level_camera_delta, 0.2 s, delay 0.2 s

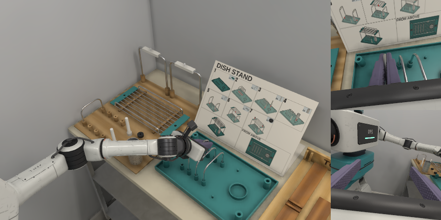R -1 743 143, -81 7 58, 59 2 81, 128. L 99 900 775, 54 63 55, 71 0 -70, 6. Base. Camera 990, -4 68 73, 100 7 0

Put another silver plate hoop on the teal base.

R500500500 L500511500500500500495
